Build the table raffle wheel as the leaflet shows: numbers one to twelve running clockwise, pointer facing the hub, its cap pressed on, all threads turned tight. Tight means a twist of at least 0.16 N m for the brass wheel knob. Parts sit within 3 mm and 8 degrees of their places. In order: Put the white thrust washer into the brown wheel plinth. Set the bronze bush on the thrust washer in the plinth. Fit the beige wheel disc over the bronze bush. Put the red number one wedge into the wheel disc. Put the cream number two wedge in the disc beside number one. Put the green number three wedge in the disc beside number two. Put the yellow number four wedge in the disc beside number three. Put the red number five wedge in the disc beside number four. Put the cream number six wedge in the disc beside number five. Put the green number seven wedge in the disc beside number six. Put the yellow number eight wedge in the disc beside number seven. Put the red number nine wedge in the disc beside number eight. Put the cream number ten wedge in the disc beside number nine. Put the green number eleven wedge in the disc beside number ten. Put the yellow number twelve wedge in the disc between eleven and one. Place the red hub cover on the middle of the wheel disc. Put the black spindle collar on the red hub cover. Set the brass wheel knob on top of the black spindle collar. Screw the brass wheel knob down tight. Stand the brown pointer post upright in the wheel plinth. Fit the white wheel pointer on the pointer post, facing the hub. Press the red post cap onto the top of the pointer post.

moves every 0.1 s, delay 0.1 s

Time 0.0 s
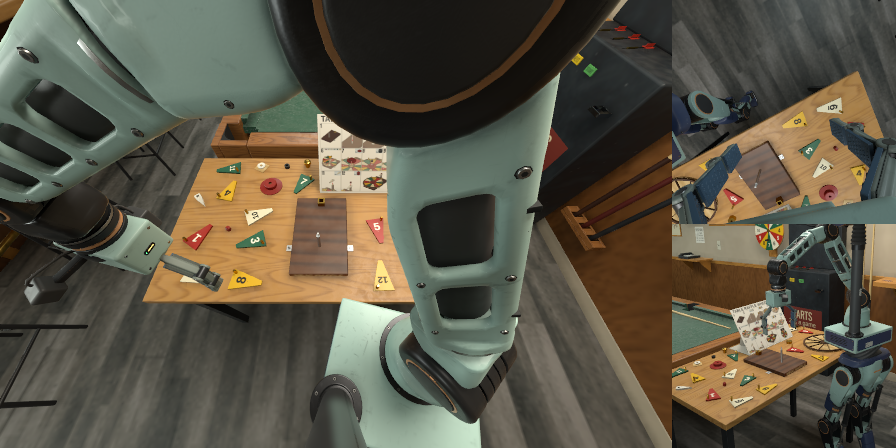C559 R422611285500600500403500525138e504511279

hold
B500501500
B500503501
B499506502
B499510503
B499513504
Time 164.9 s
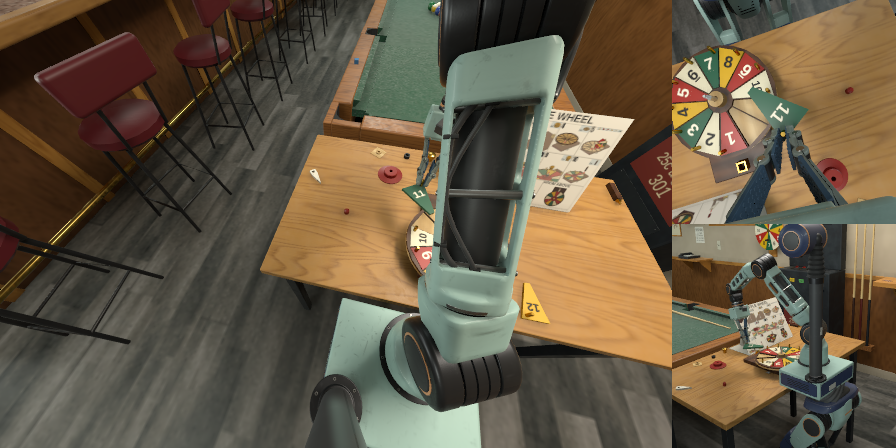C559 R562626358492596474403498522008e530521308

R515531476499472499500
R507533489499481499500
R502527497
R501517499500497500500
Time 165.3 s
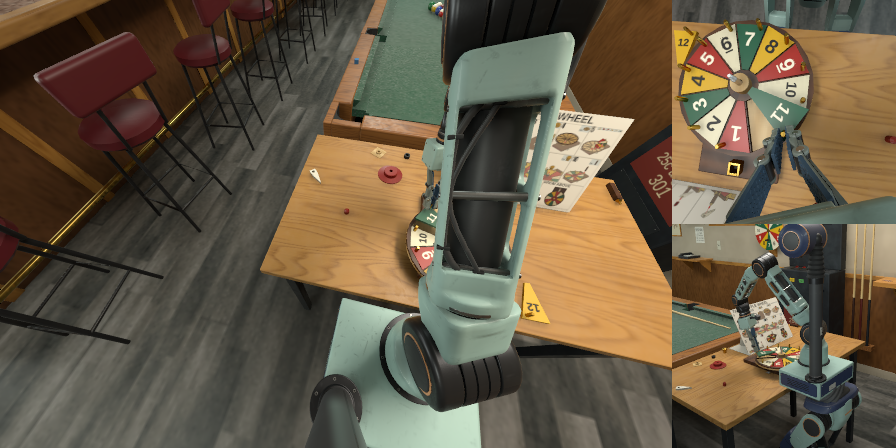C559 R567639348503596472401499485008e530519306

R500508500
hold
R500500500
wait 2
R500503499500501500500
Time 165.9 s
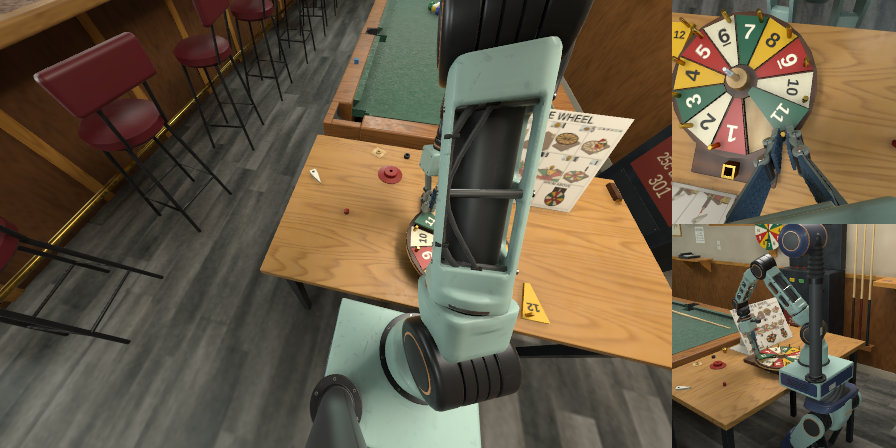C559 R567642349503596472401499484008e530521309

R500505499
R500506500
R500506500
R500506500
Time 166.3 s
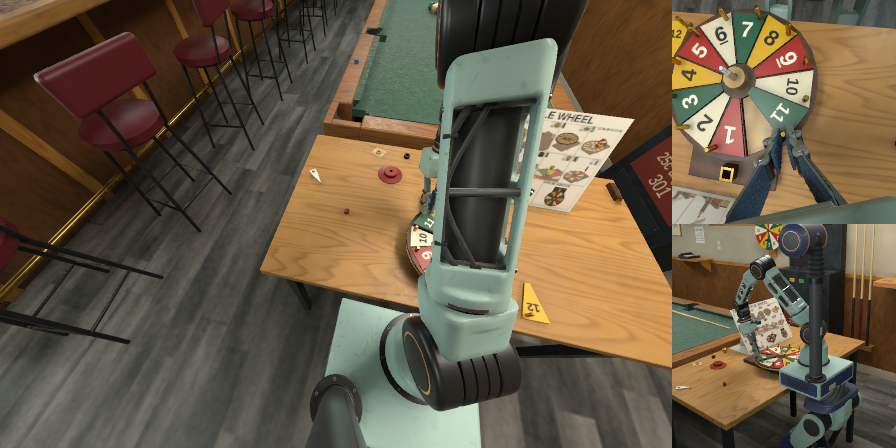C559 R567644348503596472401499485008e530522310

R499506500
R499504500
R500503500500500499500
hold
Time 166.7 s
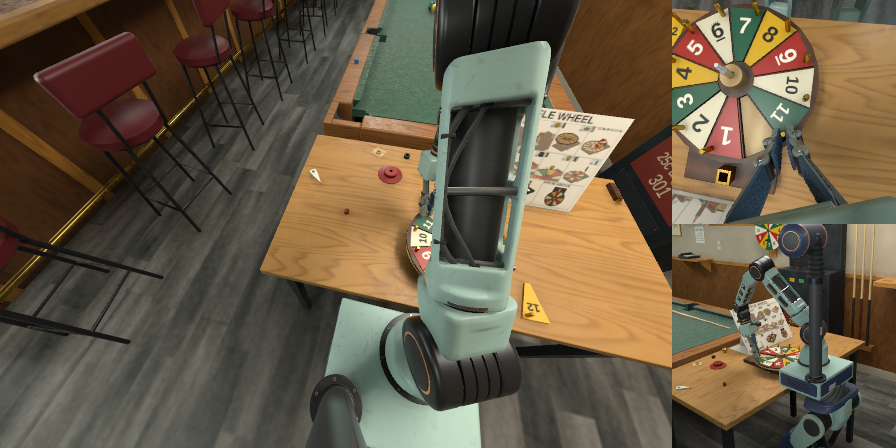C559 R567646348503596472401499485008e530523311

hold
hold
R500500500500500500517
hold
hold
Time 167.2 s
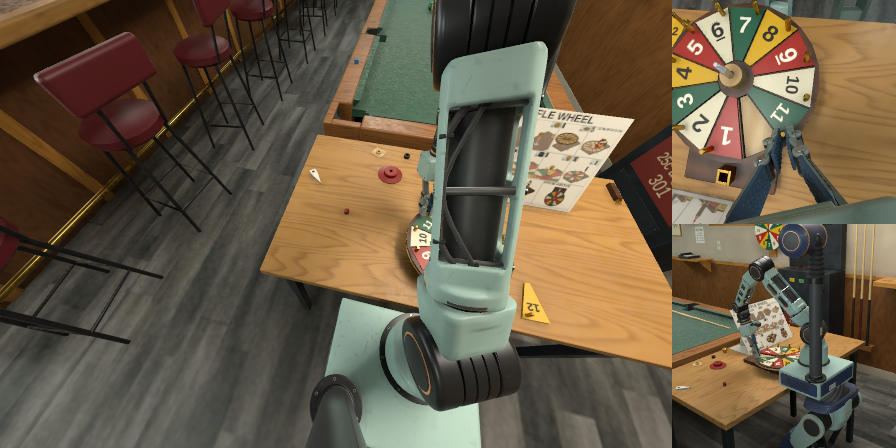C559 R567647348504596472401500485010e530523311

hold
hold
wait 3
R500487500
R502475498500499501504
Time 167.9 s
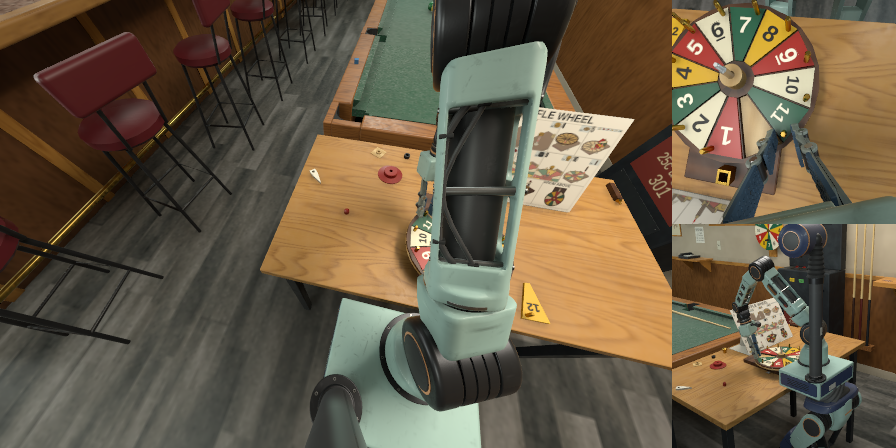C559 R567647348504596472401500485026e530523311

R510468488502495501500
R521468475504491501500
R530476463505488501500
R536487454505488501500
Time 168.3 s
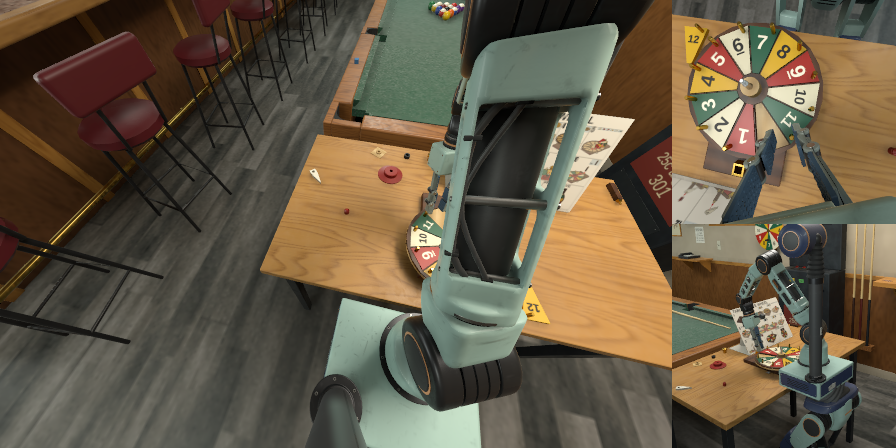C559 R572634343505597476402499478030e533514300

R538496453504489501500
R539499453503489501500
R538502452503489502500
R538505451503490502500
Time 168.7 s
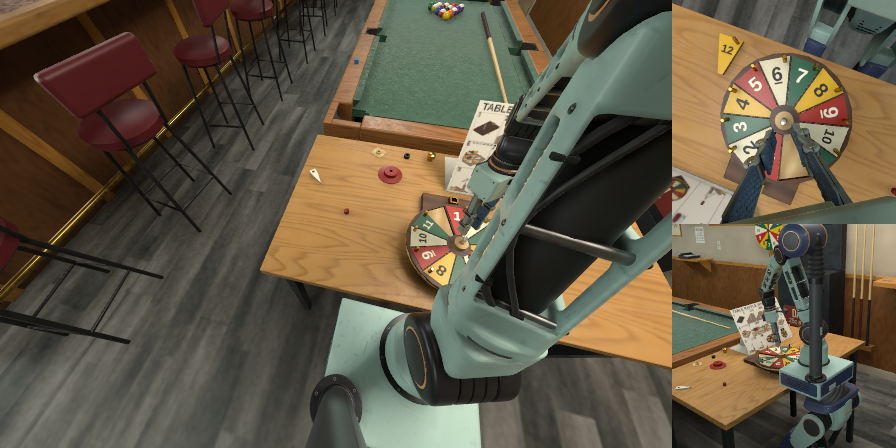C559 R588631322507599484408500461030e540506282

R538508453503490501500
R538510454503490501500e514499493
R538513453503489502500e518502499
R537515453503489502500e524505502
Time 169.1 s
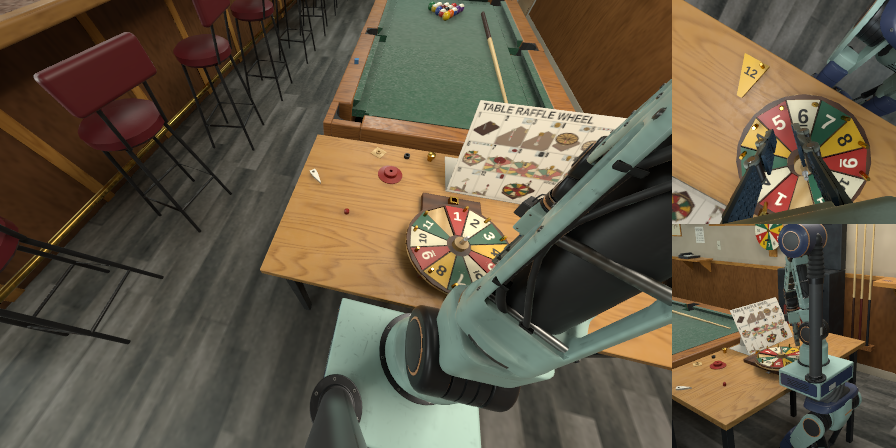C559 R605634301505599491415500447030e547504275

R536517456503489502500e530507504
R532519460503489502500e534509505
R526522467503490502500
R519522476502492501500
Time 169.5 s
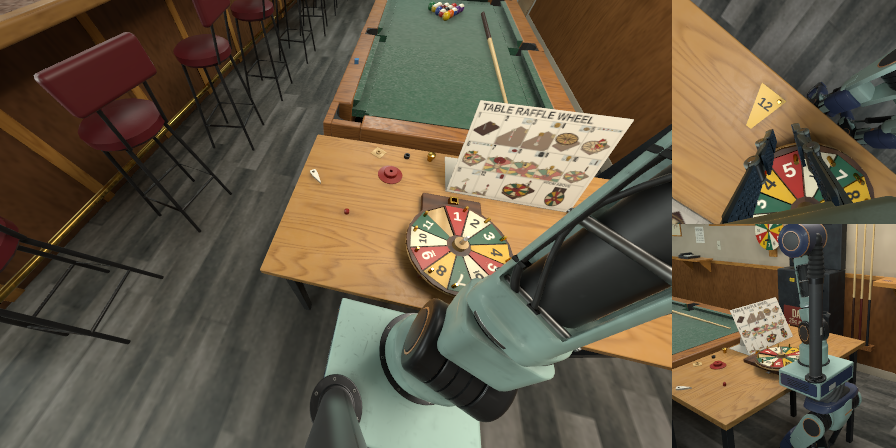C559 R620642282502600497425500434030e560507276

R511518487501494501500
R504514495501496500500
R500507499
hold
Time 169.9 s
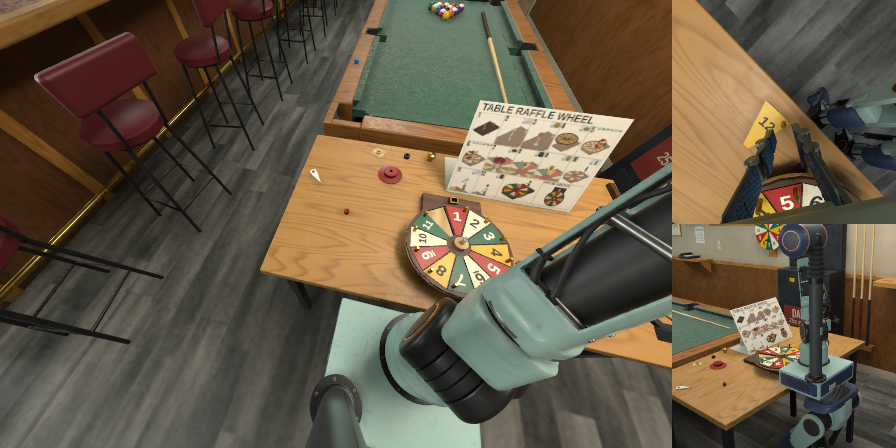C559 R626650275500600500432500427030e571512276

hold
R500500500
hold
hold
R501508499
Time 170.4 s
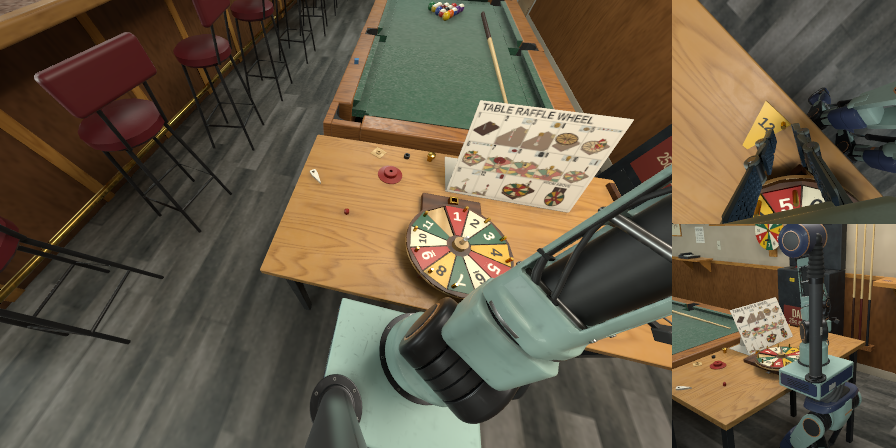C559 R625651275500600501432501427030e572512276

R502515498
R502518499
R500518500
R500515499500500500500
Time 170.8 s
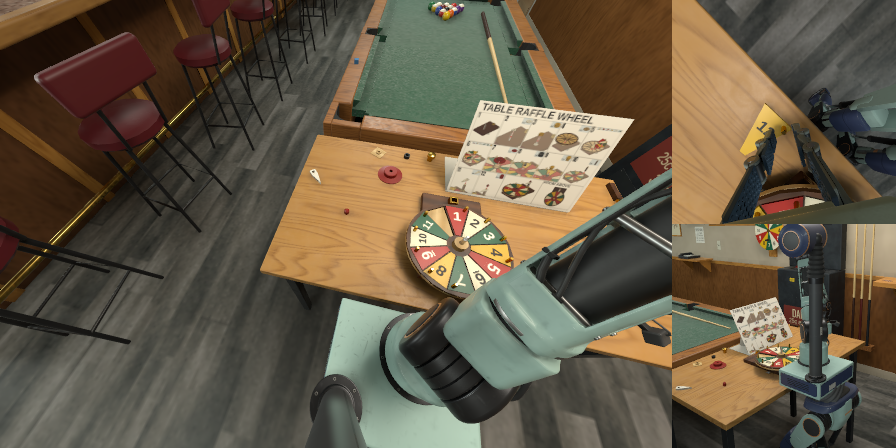C559 R626656274500600500432500426030e576514278

R500509500
R500504500500500500500
hold
hold
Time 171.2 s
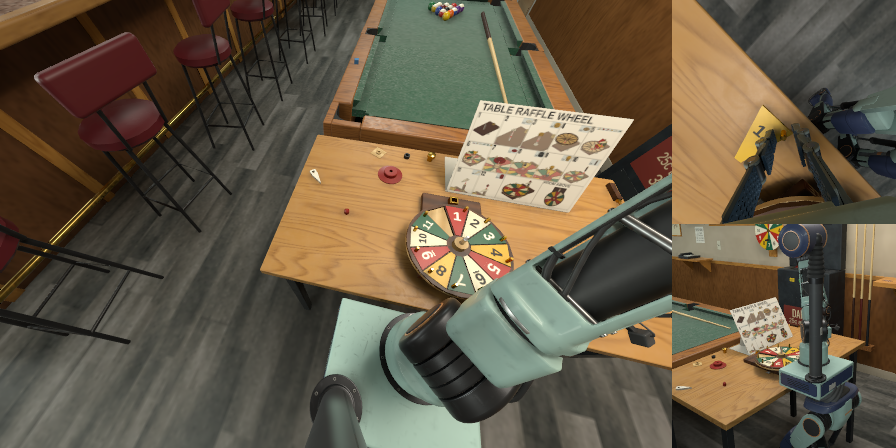C559 R626661274500600500432500426030e580517278

R500499500500500500470
hold
hold
hold
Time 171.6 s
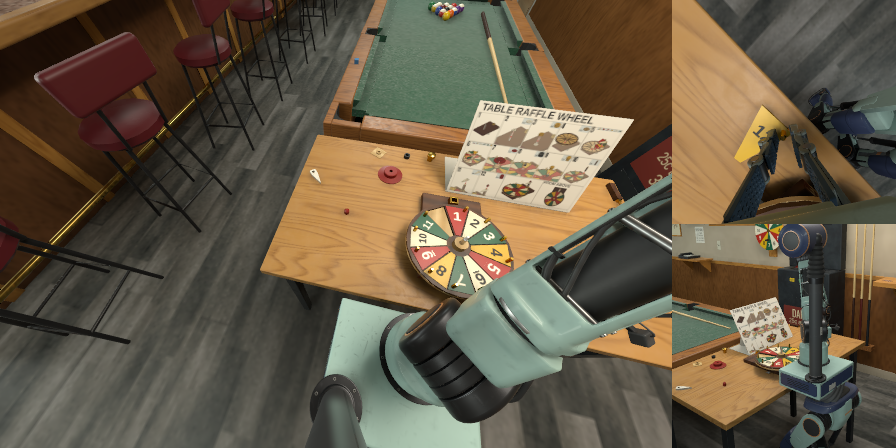C559 R626661274500600500432500426016e580517278

hold
hold
hold
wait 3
R499487502500503500500
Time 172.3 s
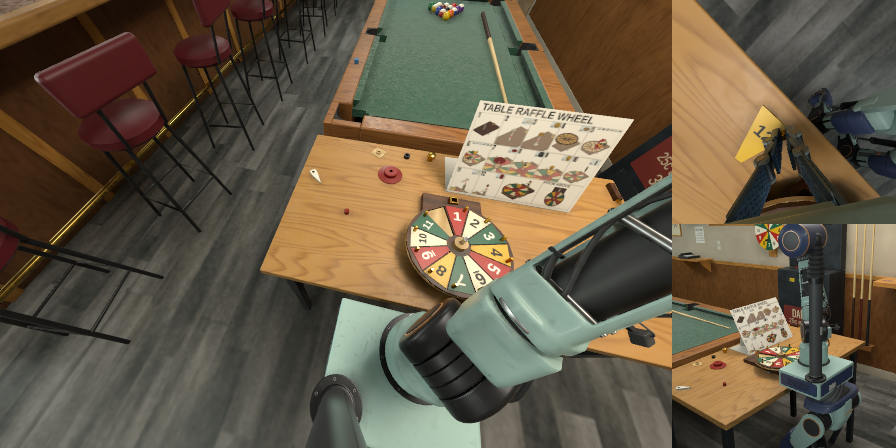C559 R626661274500600500432500426009e580517278

R497473505500506500500
R492463515500512500500
R486459528499518500500
R479459539499522500500
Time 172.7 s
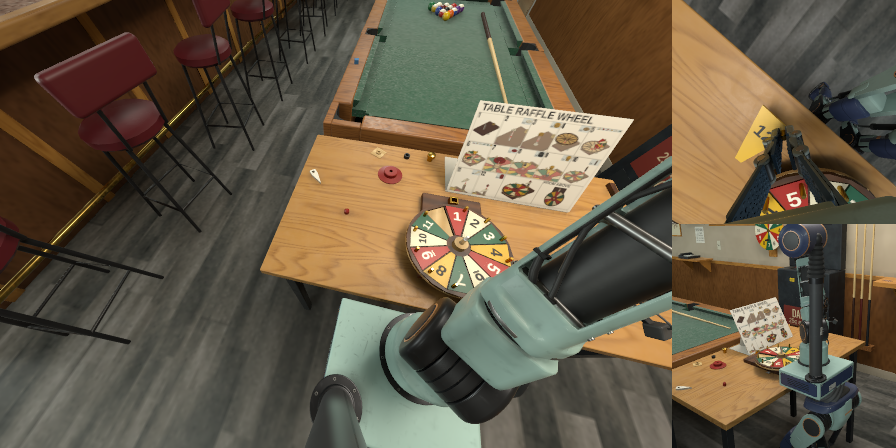C559 R623648279500600501423501437009e570511278

R475464545500524500500
R473469550500527501500
R472472553500529501500
R472476554500531501500
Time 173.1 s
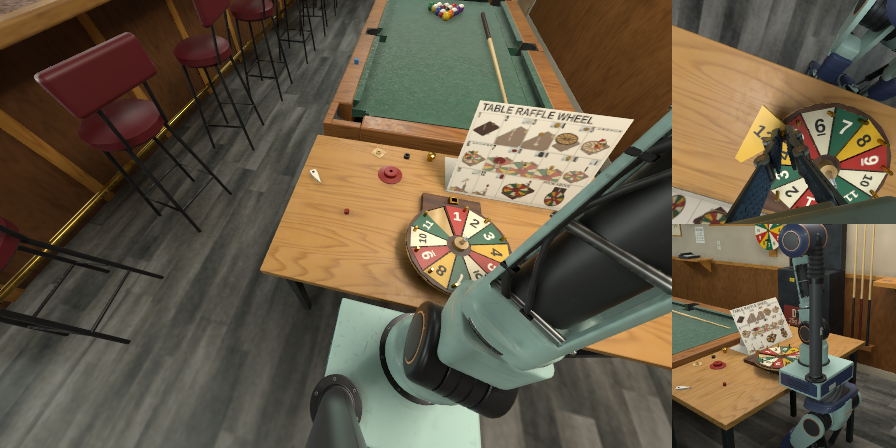C559 R613633299500600499405500470009e552505276

R471479554501534500500e480500506
R471483553501538500500
R470485554501541501500
R474490549501542501500
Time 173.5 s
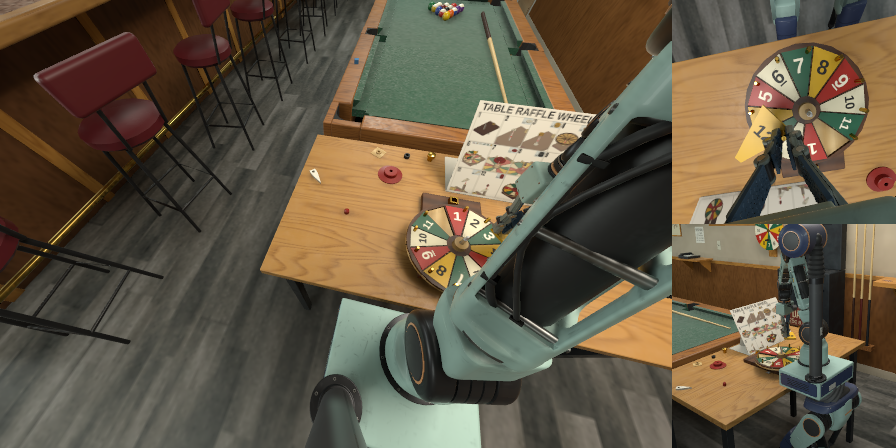C559 R600624323500600499403501524009e543505278

R476495545501543500500
R479499539501543500500
R482503534501543500500e483511525
R485508529501543500500e483513526
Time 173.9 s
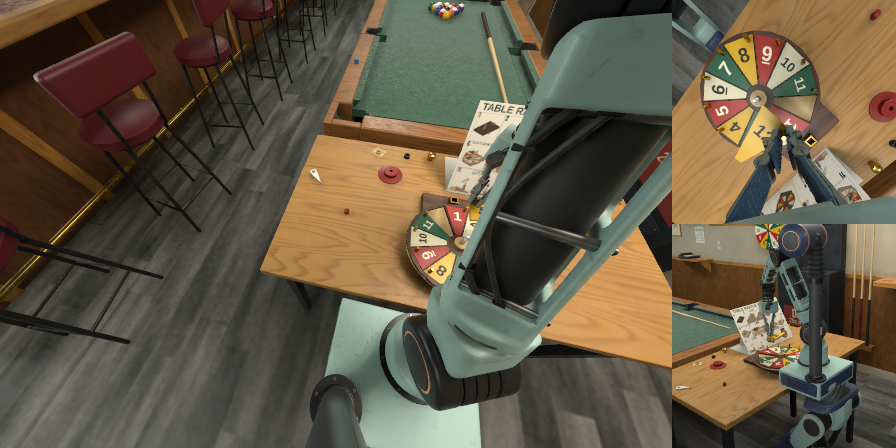C559 R590622341499600499438500578009e537508288

R486514525501543500500e484515526
R490520519501541500500e485516525
R492526514501540500500
R496529508501531500500
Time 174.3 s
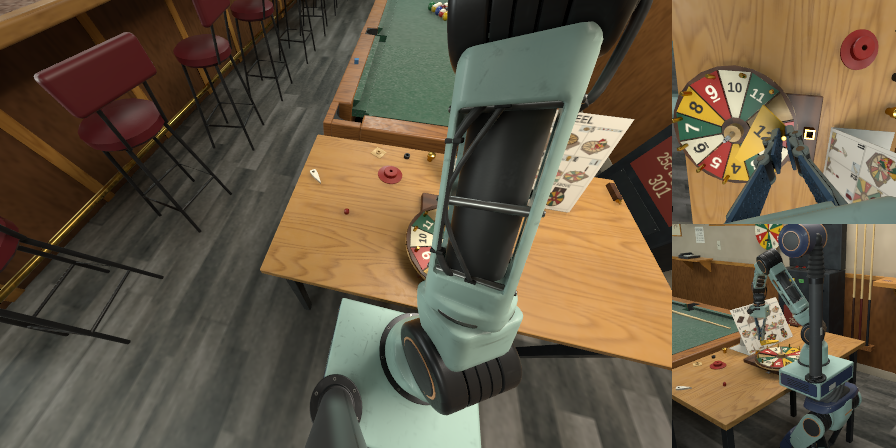C559 R585628351499600500490500600009e529515300

R498530503501521500500
R500525500501511500500
R500518500500504500500
R500508500
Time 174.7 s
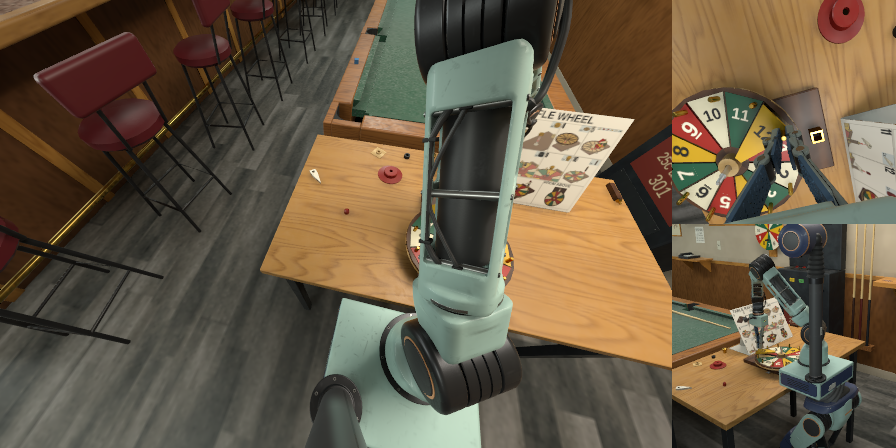C559 R584641353499600501525500597009e527521308

hold
hold
hold
hold
R499502500
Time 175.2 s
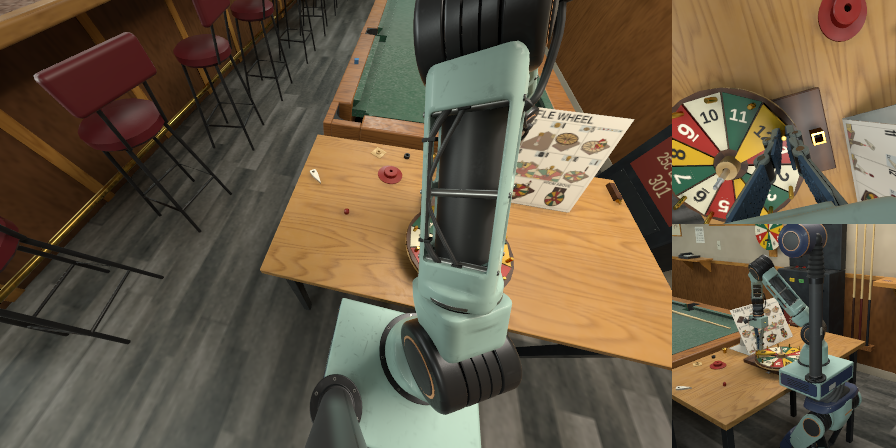C559 R584642353499600501526500597009e528522309

R498505500500499499500
R499507499
R499507499
R500506500
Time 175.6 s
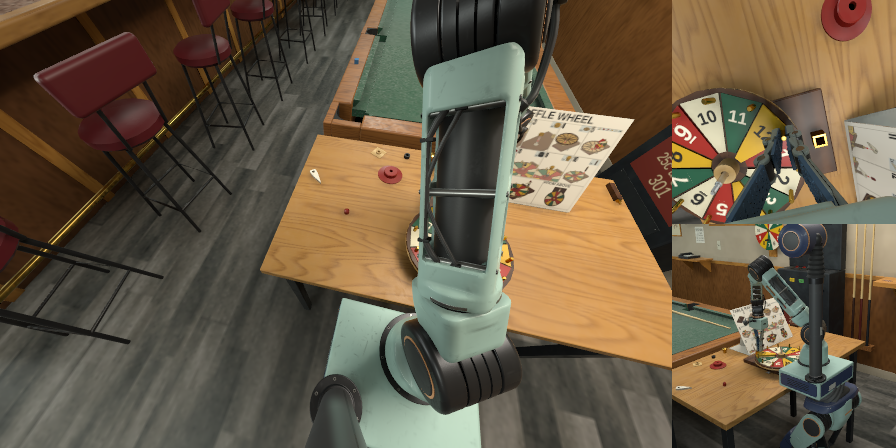C559 R583645353500600501525500597009e527523310

R500505500
R500504500
R500503500
hold
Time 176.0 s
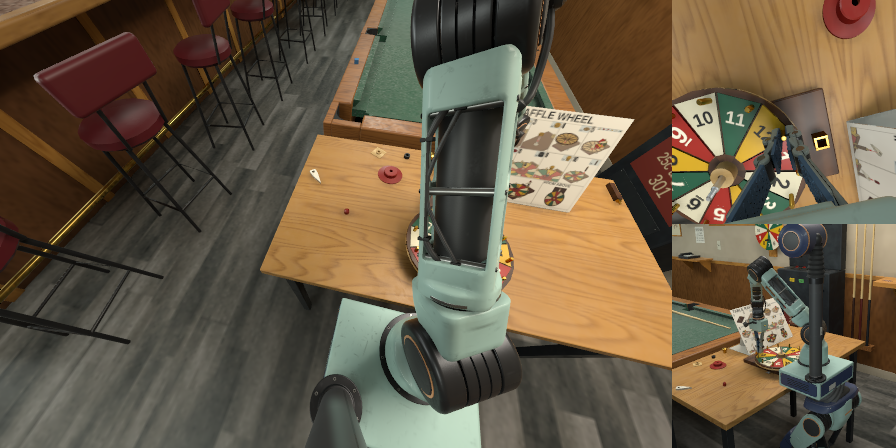C559 R583647353500600501525499597009e528524311

hold
R500500500
hold
R500500500500500500517
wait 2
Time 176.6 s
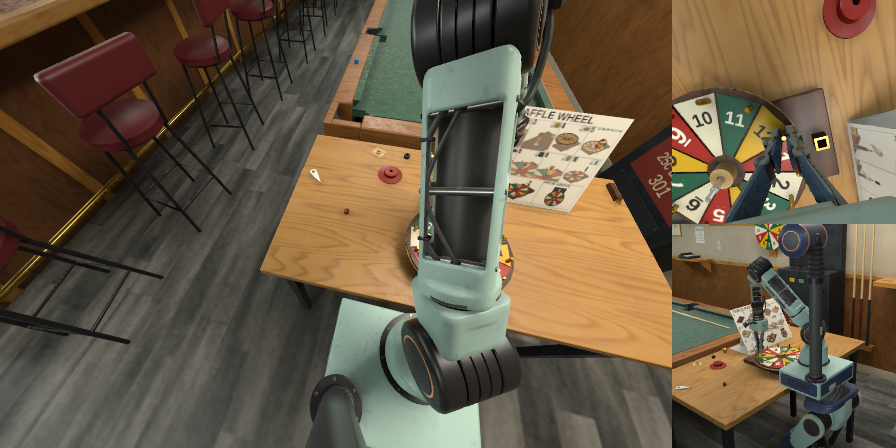C559 R583647353500600501525499597011e528524311

hold
hold
hold
R500488500
R498477504500499500540
